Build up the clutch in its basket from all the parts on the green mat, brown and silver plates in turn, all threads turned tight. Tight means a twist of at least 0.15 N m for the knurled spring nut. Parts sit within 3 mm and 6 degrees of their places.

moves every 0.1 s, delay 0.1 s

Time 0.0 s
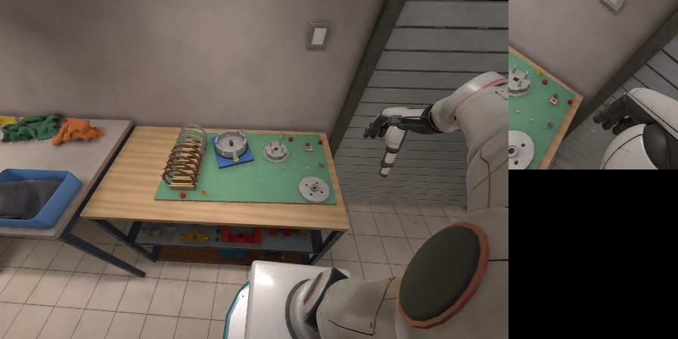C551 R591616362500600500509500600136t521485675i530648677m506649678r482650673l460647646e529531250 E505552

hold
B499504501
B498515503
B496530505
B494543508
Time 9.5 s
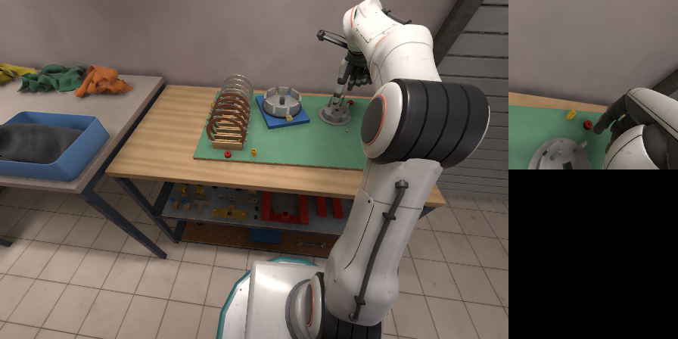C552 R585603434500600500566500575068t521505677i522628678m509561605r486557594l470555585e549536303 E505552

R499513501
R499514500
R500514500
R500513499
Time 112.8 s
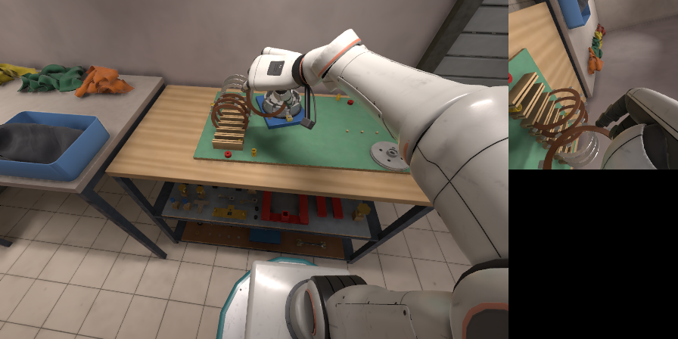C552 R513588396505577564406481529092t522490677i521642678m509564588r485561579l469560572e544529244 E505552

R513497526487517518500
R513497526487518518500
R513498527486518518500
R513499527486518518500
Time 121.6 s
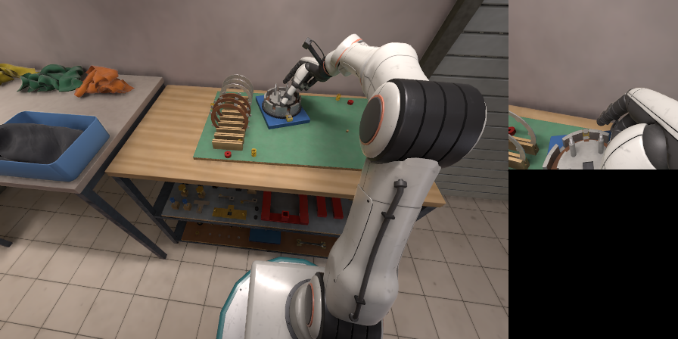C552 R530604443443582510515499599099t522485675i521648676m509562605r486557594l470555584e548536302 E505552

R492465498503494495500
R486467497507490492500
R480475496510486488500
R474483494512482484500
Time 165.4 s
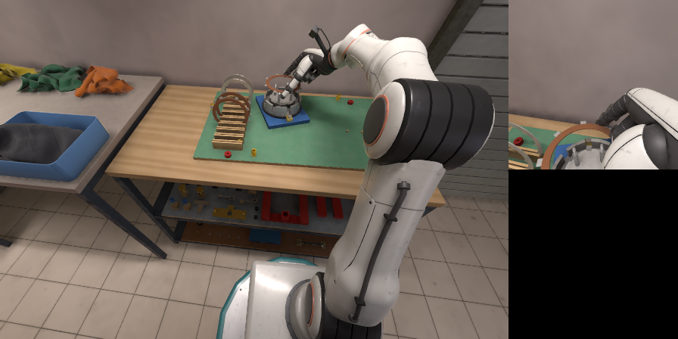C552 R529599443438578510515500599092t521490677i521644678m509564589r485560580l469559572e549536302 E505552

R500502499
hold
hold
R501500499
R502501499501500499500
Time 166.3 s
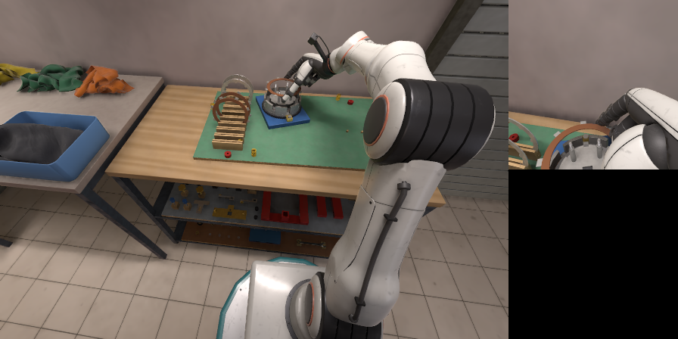C552 R531603442440579511515498599092t521490677i521644678m509564589r485560580l469559572e549536302 E505552

R501511499
R501510499
R501507499
R500505499
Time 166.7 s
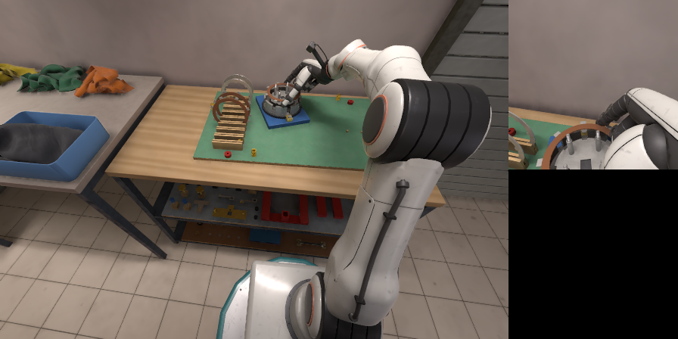C552 R531608442441580511515498599092t521490677i521644678m509564589r485560580l469559572e549537303 E505552

R500502499
R500501499
hold
hold
Rt499518503i501483503r500501499
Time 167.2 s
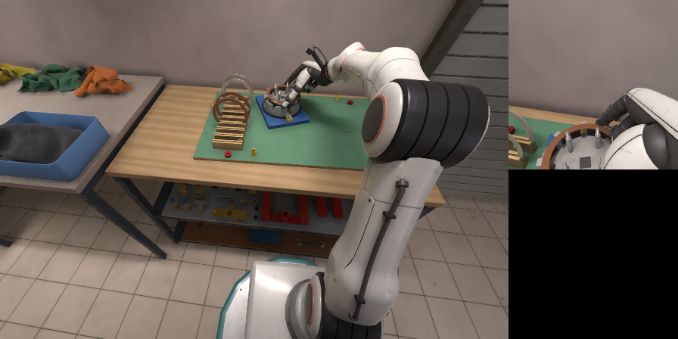C552 R531609442441580511515498599092t522490677i521644678m509564589r485560580l469559572e549537303 E505552

hold
Rt499514503i500488503
Rt500505501i500496501r500499500
Rt500499500i499500500
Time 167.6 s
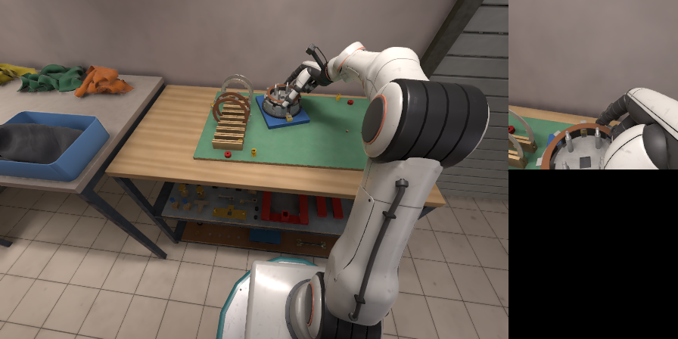C552 R531609442441580510515498599093t522490677i521645677m509564589r486561580l469559572e549537303 E505552

Rt500498500i500501500
Rt500498500i500501500
Rt499499500i500501500
Rt499496499i500503499m500499502r500500502l500499502
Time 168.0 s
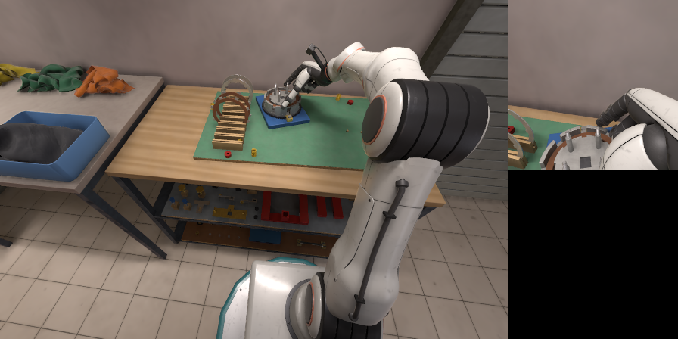C552 R531609442441580511515498599097t523487676i521646677m509564589r486560580l469559572e549537303 E505552

Rt499496498m500499508r500499502
Rt498496499m500497511r500498508l501498507
Rt499499500m500498510r500498506l501499505
Rm500500507
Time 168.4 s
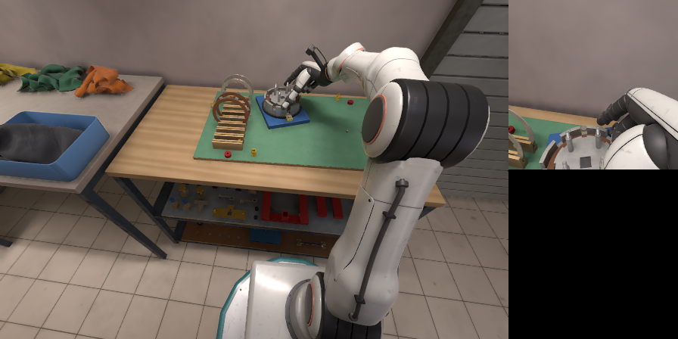C552 R531609442441580511515498599101t521483675i521649676m509561601r486558587l469557579e549537303 E505552

Ri500499500m500501504r500500503l501498504
Rr500500503l501498504
Rm500500501r500500503l501499504
Rm500500501r500500503
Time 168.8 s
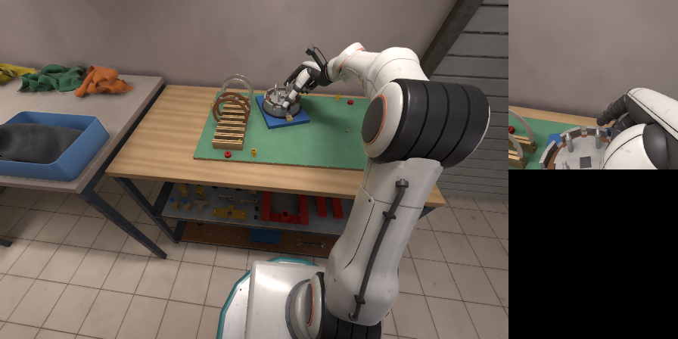C552 R531609442441580511515498599100t521484675i521648676m509562605r486558592l470555584e549537303 E505552

Rr500500503l500500502
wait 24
R500495499
R500490499
R500482499
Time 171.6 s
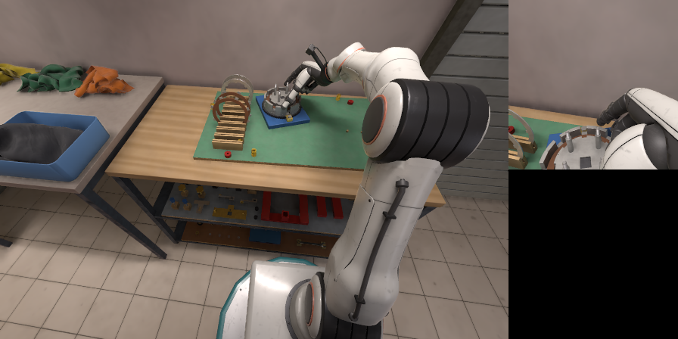C552 R531608442441580511515498599100t521484675i521648676m509562605r486558593l470555585e549536303 E505552

R499476500501499499500
R496469500502497497500
R492465499503495495500
R487467499506491492500
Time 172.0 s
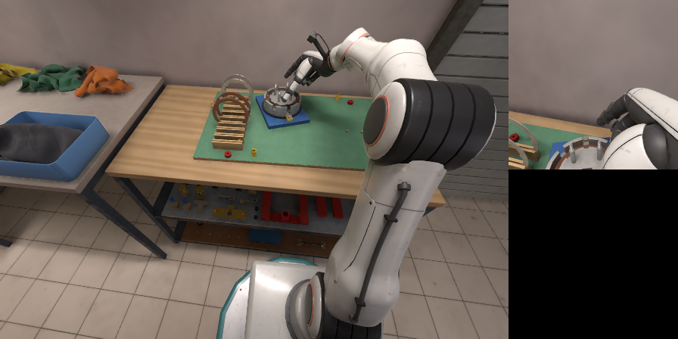C552 R530599443442581511513496599100t521484675i521648676m509562605r486558593l470555585e548536301 E505552

R481473499509486489500
R474483499512482485500
R470491499514479483500
R469496499514478482500
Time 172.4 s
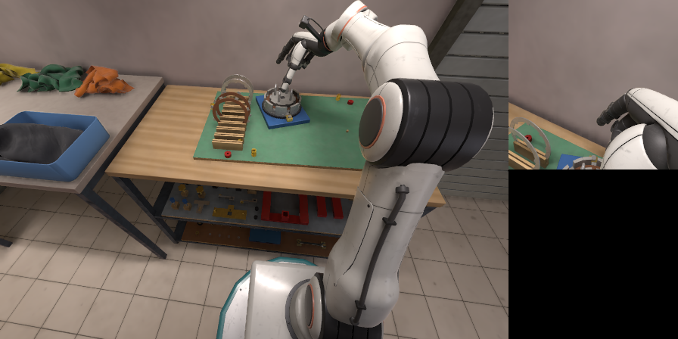C552 R522588443455588512492483598100t521484675i521648676m509562605r486558593l470555585e546535300 E505552

R469498499514478482500
R467498498515477482500
R468498498515477482500
R469499497515477481500
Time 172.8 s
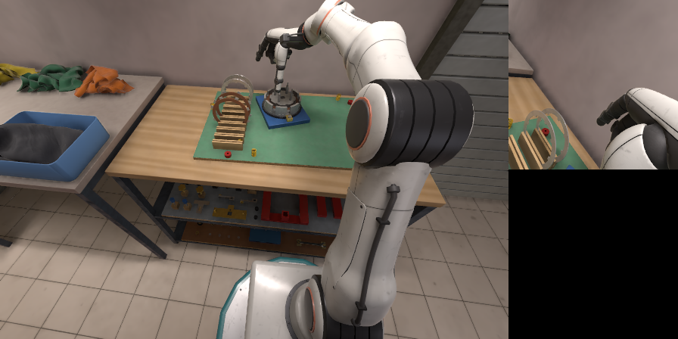C552 R508587443479595522448470580100t521484675i521648676m509562605r486558593l470555585e541535302 E505552

R469500497515477481500
R469499497515478482500
R470499497514478482500
R470500497514477482500
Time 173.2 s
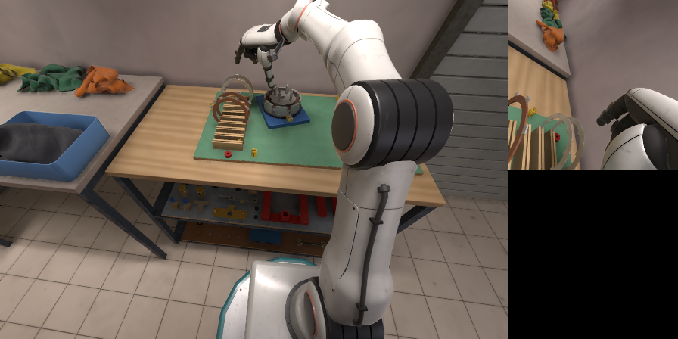C552 R496587443495593537420474554100t521484675i521648676m509562605r486558593l470555585e538536302 E505552

R471503497514478482500
R475507497512481484500
R481510497509485488500
R488514498506489492500
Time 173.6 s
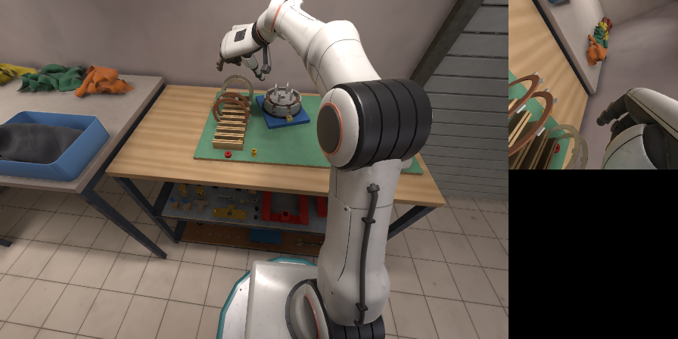C552 R488592439505583556402492520100t521484675i521648676m509562605r486558593l470555585e537540299 E505552

R494515498504494496500
R498511499502498499500
R500506499
hold
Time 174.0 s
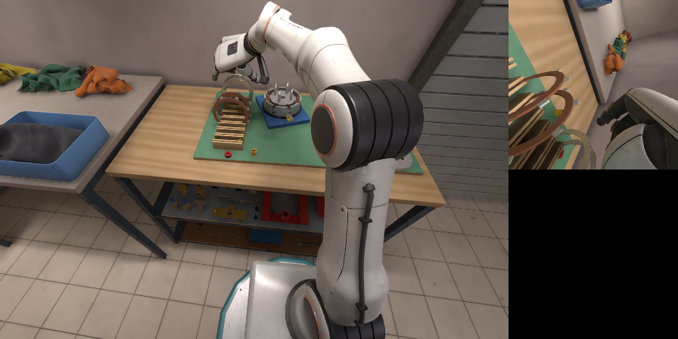C552 R480595443505578562400500509100t521484675i521648676m509562605r486558593l470555585e532537303 E505552

R501500499
hold
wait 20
R501501499500499500500
R501504499
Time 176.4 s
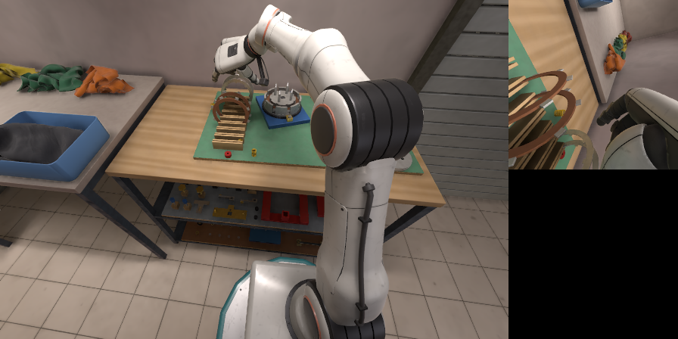C552 R480595443505578562400499509100t521484675i521648676m509562605r486558593l470555585e532537303 E505552

R500509500
R500512500
R500515502
R500517503
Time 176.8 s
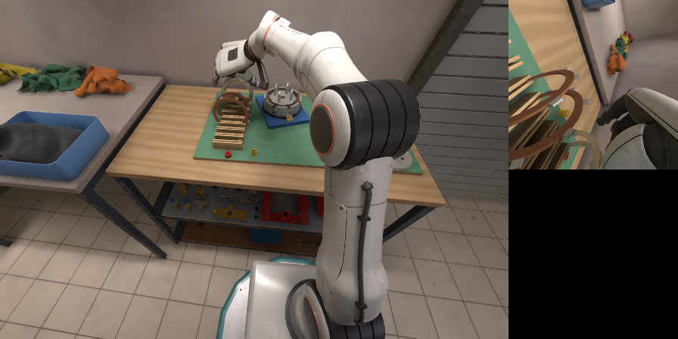C552 R483604440505579562400499509100t521484675i521648676m509562605r486558593l470555585e535541301 E505552

R501517504
R501515505500500500500
R501511505
R501508504
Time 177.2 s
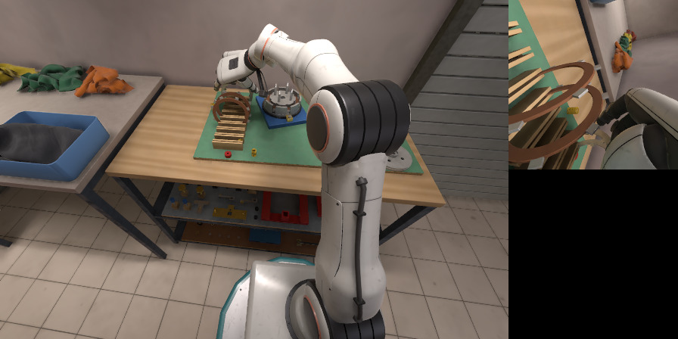C552 R480607446505579562400499508100t521484675i521648676m509562605r486558593l470555585e531539307 E505552

R501503502
R501500501
R501499500
hold
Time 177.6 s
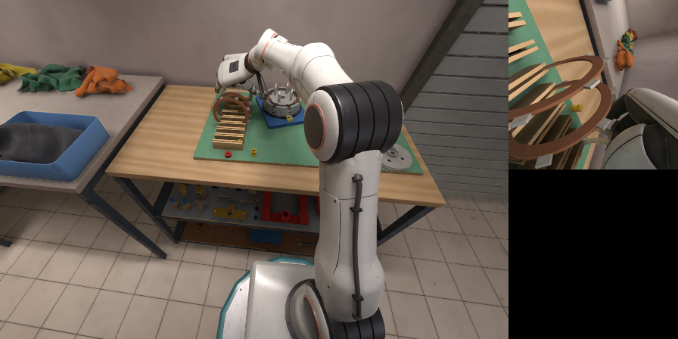C552 R480610447505579561400500508100t521484675i521648676m509562605r486558593l470555585e531540309 E505552

R501499499
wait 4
Rt500503501i500498501
Rt500507502i500488502
Ri500489502
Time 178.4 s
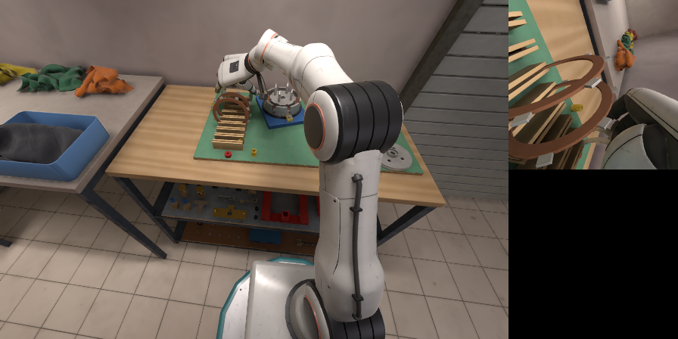C552 R480610447505579562400500508097t521486676i521647677m509562605r486558593l470555585e531540309 E505552

Rt500505501i500493501
Rt500506501l501501499
Rt500511503i500491503m500500496r500500496l501501497
Rt500516503i500484503l501501496
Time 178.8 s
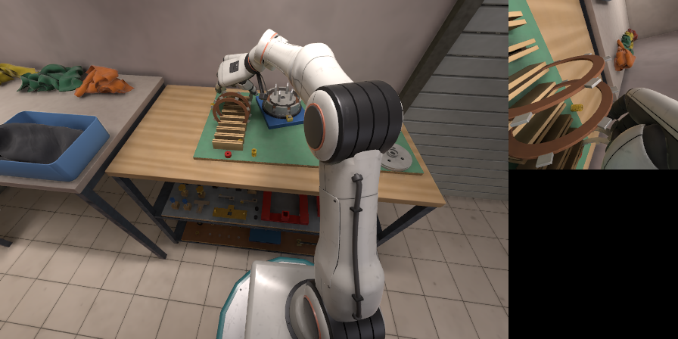C552 R480610447505579562400500508090t521490677i521640678m509562604r486558592l470556583e531540309 E505552

Rm500500495r500500496l501501496
Rm500500495r500500496l501501496
Rt501517505i501486503r500500496
Ri501485503m500500496r500501496l500500497
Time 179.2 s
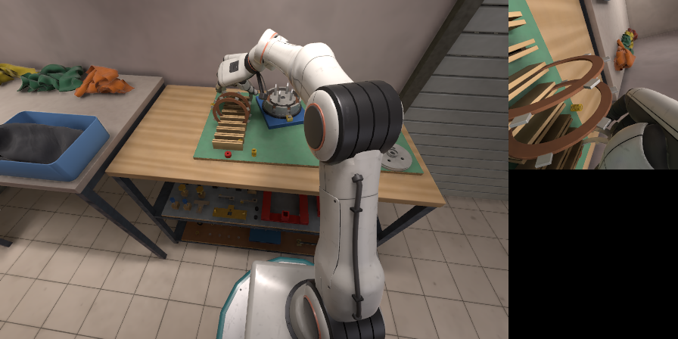C552 R484613443505579562400500509090t521489676i521640678m509562598r486558587l470557579e535543305 E505552

Rt500516504m500500496r500501496l500500497
R500499499
R501496498m500500496r499501496l500501497
R501492498
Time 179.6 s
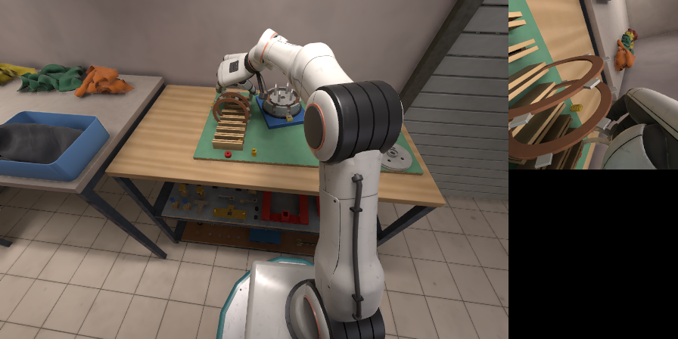C552 R480610447505579562400500509089t521491677i521640678m509562594r486558583l470557575e531540309 E505552

R501488499m500501497r499501497l500501498
R501487499
R501489498m500501498r500502499l500501499
R501493499
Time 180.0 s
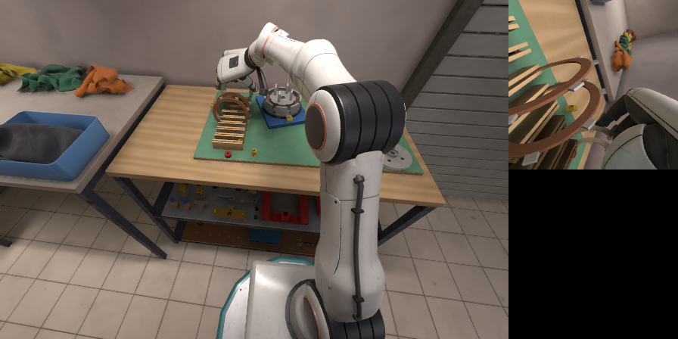C552 R480605447505579562400500508090t521491677i521640678m509563590r486560580l469559573e531539308 E505552

R500496499
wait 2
R501498499
R501496499
R501493499
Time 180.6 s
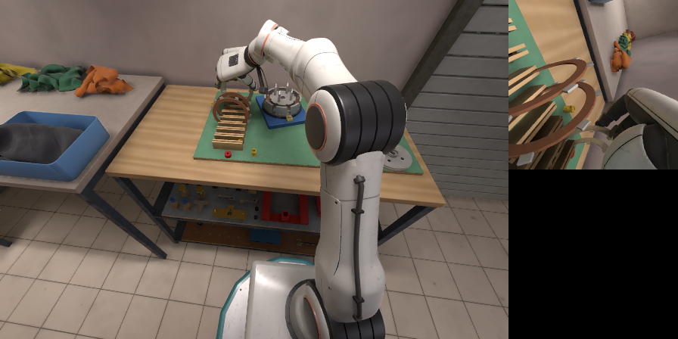C552 R480604447505579562400500508090t521491677i521640678m509564589r486561580l469559572e531539307 E505552

R502489499
R505485499
R510480498
R516477498
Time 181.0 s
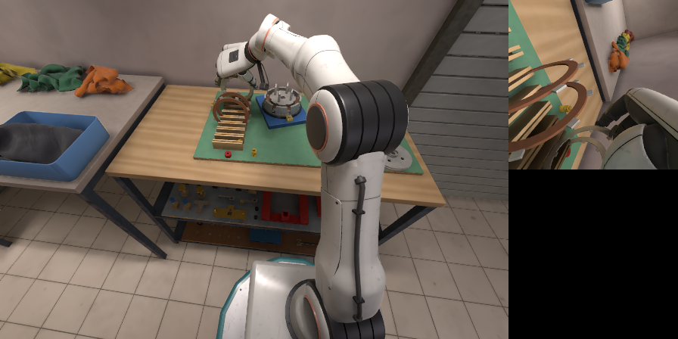C552 R481599447505579562400499508090t521491677i521640678m509564589r486561580l469559572e532539307 E505552

R523475497
R528475497499500500500
R529477497498501501500
R527481498496503503500
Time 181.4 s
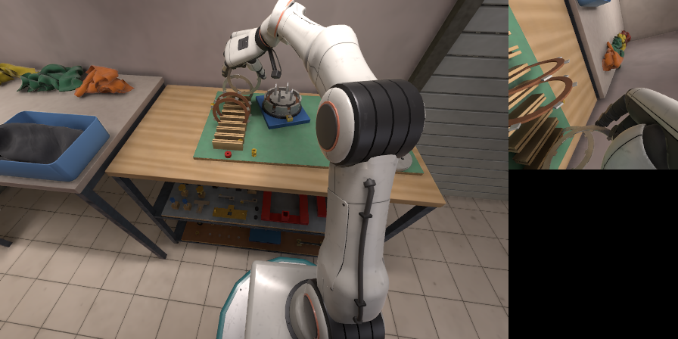C552 R490590446505579562400499508090t521491677i521640678m509564589r486561580l469559572e535538305 E505552

R522486499494505505500
R518491499491507507500
R515495500489508509500
R513496501489509510500
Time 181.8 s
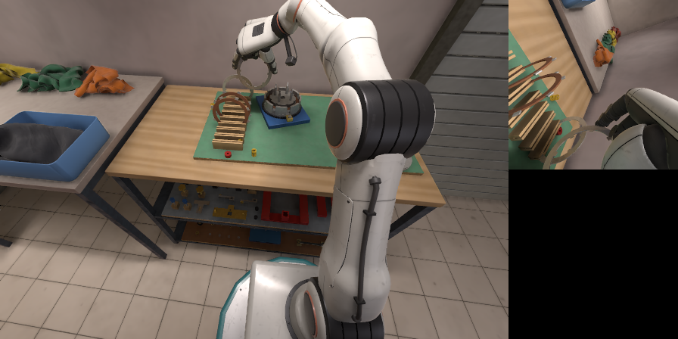C552 R503588441503584554401493515090t521491677i521640678m509564589r486561580l469559572e542542303 E505552

R513498501489509510500
R512498501489509509500
R513498501488509509500
R513498500488509510500
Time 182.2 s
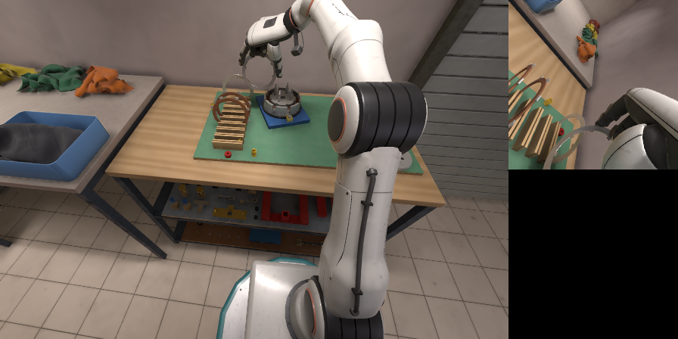C552 R505584445495593536407482533090t521491677i521640678m509564589r486561580l469559572e542543313 E505552

R513499500489509510500
R513498501489509510500
R513498501489509510500
R513499501489509510500
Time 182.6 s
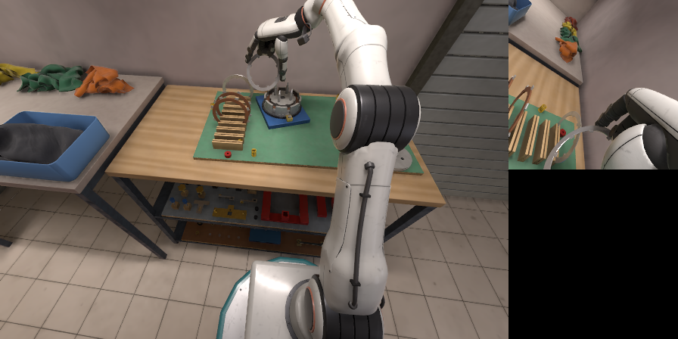C552 R509584445485596522415476547090t521491677i521640678m509564589r486561580l469559572e544546317 E505552

R513499500489509510500
R513500500488509510500
R513501500489509510500
R513503501489509510500
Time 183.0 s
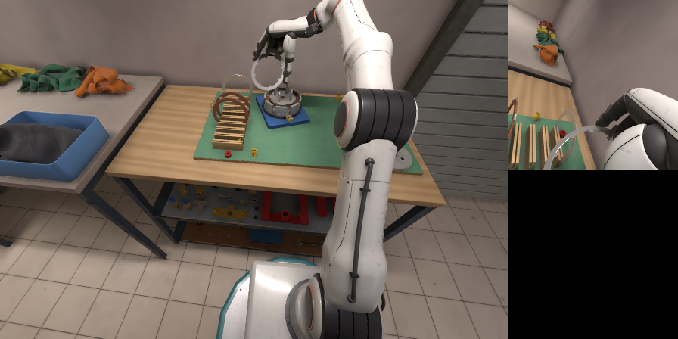C552 R515584445471595506429474565090t521491677i521640678m509564589r486561580l469559572e549551322 E505552

R513504500489508510500
R513507500489508509500
R512507499489509510500
R513507499489509510500
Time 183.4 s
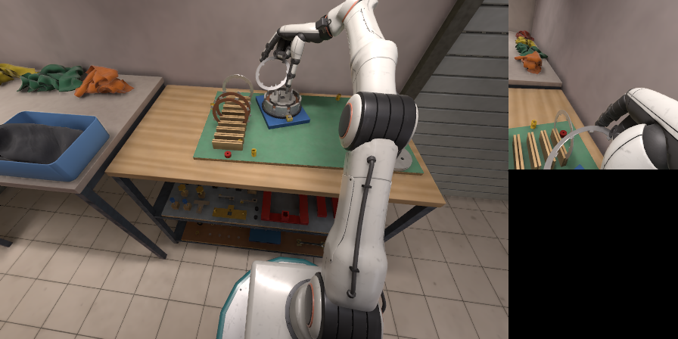C552 R519587444458591496440476576090t521491677i521640678m509564589r486561580l469559572e552553324 E505552

R514508500489509510500
R513509500488509509500
R513508499488509510500
R513508499489509510500
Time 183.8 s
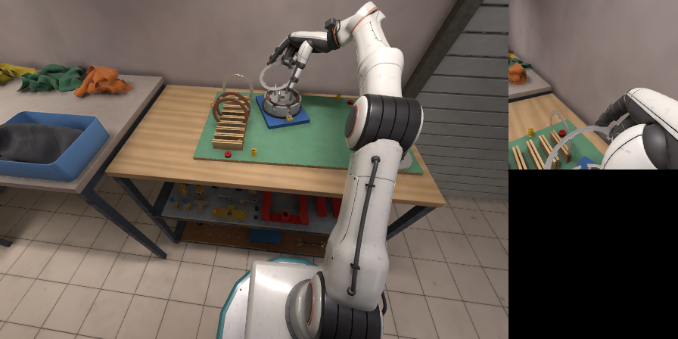C552 R524590444442580486457484589090t521491677i521640678m509564589r486561580l469559572e557555325 E505552

R514509499489509510500
R512509498489509509500
R510510498490508508500
R508510499493506506500
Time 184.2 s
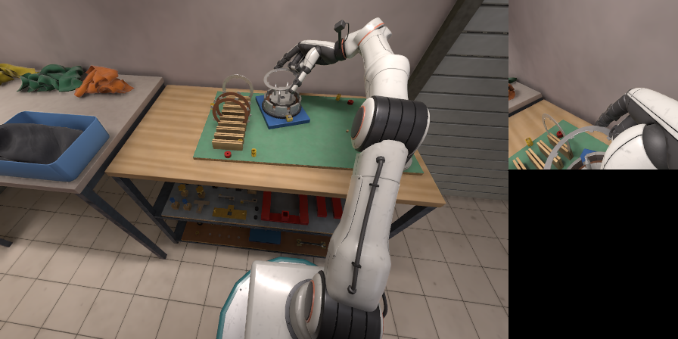C552 R529594444430569483470493595090t521491677i521640678m509564589r486561580l469559572e559556324 E505552

R506512499495504504500
R503511499497502502500
R501508499499501501500
R500505499
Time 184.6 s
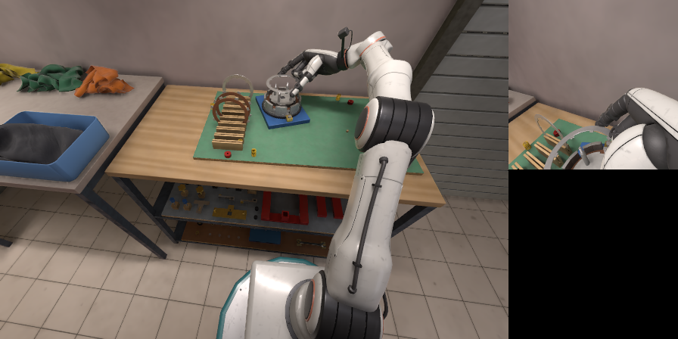C552 R531599444424562482477500597090t521491677i521640678m509564589r486561580l469559572e561556324 E505552

hold
hold
hold
R501500499500500500500
R502502499500500501500
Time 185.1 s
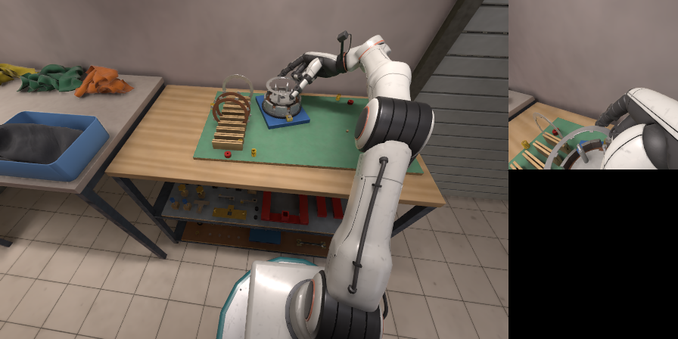C552 R531600444424562482477500597090t521491677i521640678m509564589r486561580l469559572e561556324 E505552

R503504500
R503506500500500501500
R503509499500500502500
R502512499
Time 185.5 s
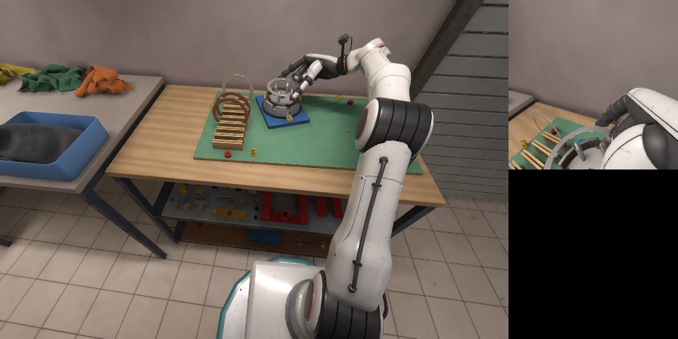C552 R532603444423561482477499597090t521491677i521640678m509564589r486561580l469559572e562558325 E505552

R501512499
R500511499
R500508499
R500505499
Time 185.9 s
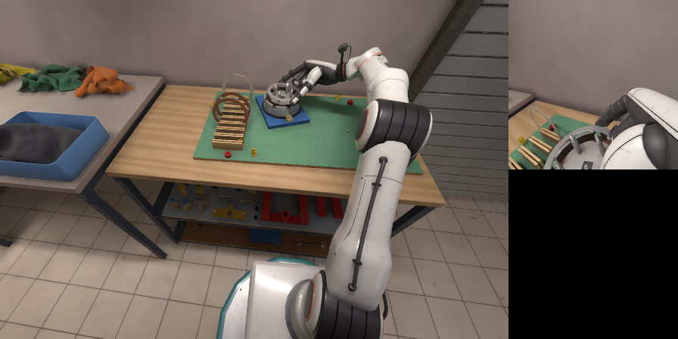C552 R532608444422560482477499597090t521491677i521640678m509564589r486561580l469559572e562559326 E505552

R500502499
R500501499
hold
hold
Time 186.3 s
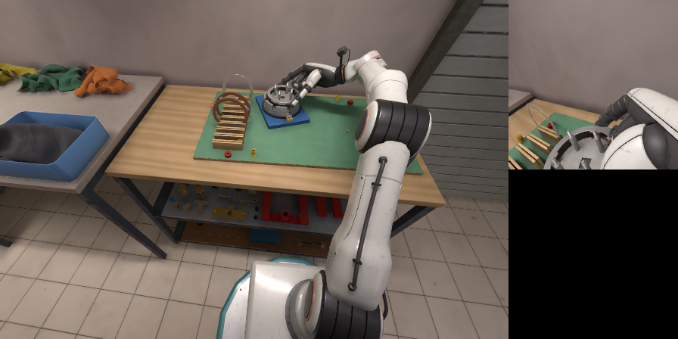C552 R532610444422560482477500597090t522491677i521640678m509564589r486561580l469559572e562559326 E505552

hold
Rt500507502i500492502
Rt500499500i500499500
Ri500501500
Rt499500500i500502500
Rt499499500i500502500
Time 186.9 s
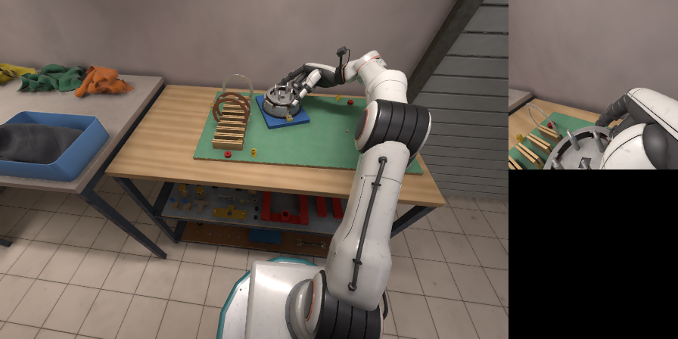C552 R532610444422560482477500597093t522489677i521642678m509564589r486561580l469559572e562559326 E505552

Rt499498499i500502499
Rt500497499
hold
Rt500499500i500506499
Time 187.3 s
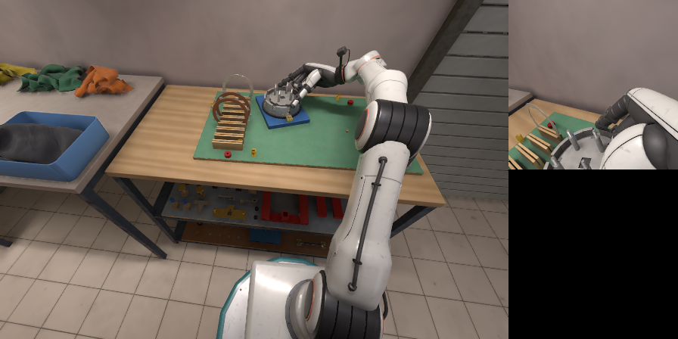C552 R532610444422560482477499597094t522487676i521639679m509564589r486561580l469559572e562559326 E505552

Rt500501500i500508498
hold
Rm500499506r500500504l501498504
Rt499500500m500499508r500499505l500499505
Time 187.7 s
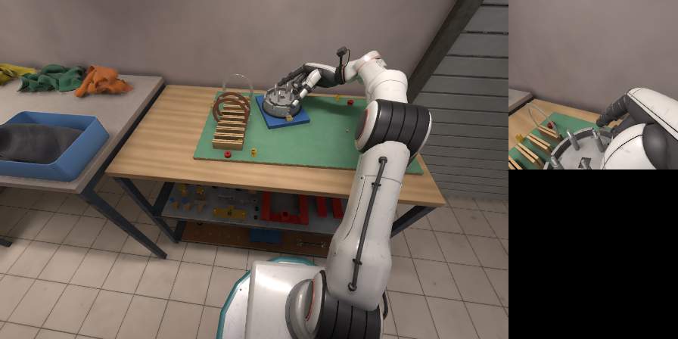C552 R532610444422560482477499597097t522487676i521646677m509564589r486561580l469559572e562559326 E505552

Rt499499500m500499508r500500505
Rr500499503l500500502
Rr500499502l501499502
hold
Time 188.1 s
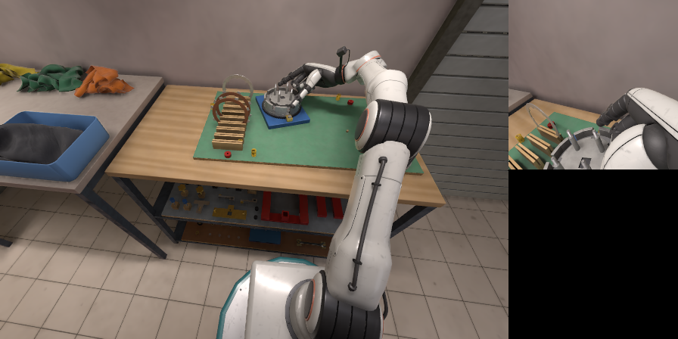C552 R532610444422560482477499597097t521486676i521646677m509562598r486559587l469557579e562559326 E505552

Rr500499501l501499501
Rr500499501
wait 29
R500496499i500501500
R500491499t500498500i500502500m500500503r500500503l500500502
R500483499m500500505l501499503
R499476499501500499500m500500505r500499504l501499504
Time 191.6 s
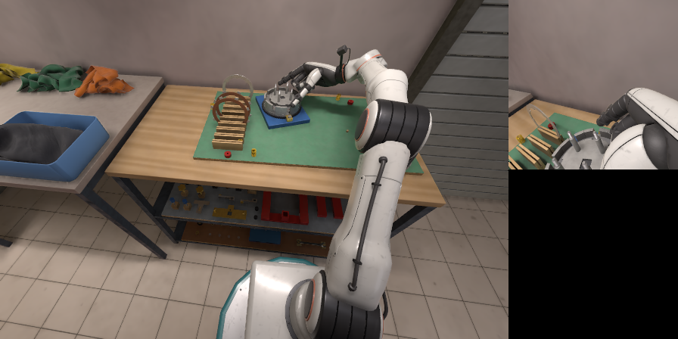C552 R532607444422560482477499597099t521485675i521647677m509562600r486558589l469556580e562558325 E505552

R497469497502499498500m500500504r500500503
R493466495504497496500r500500503l500500502
R488467492508495493500r500500502
R482472488512493489500
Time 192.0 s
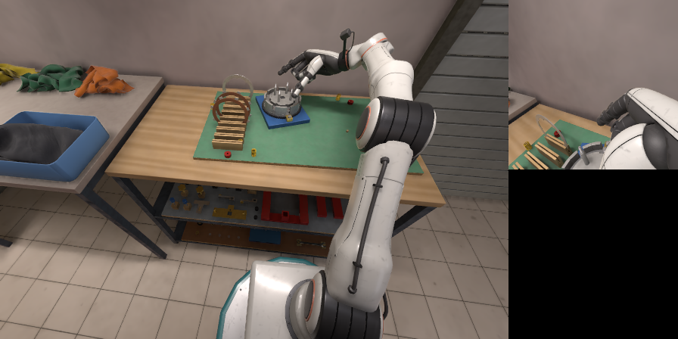C552 R530594443425564483474496597099t521484675i521648676m509562605r486558593l470555584e560554322 E505552

R475480483517490486500
R470488480520488483500
R469493478521488482500
R467495477521487481500
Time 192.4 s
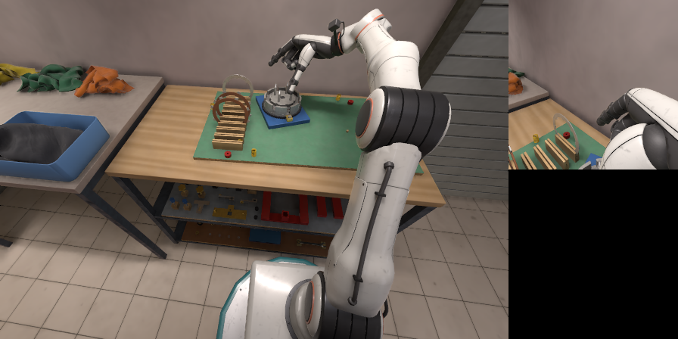C552 R520588436445583493457478588099t521484675i521648676m509562605r486557594l469555584e551541310 E505552

R467497476521486480500
R467498476522487481500
R467498476522487481500
R468498475522487481500
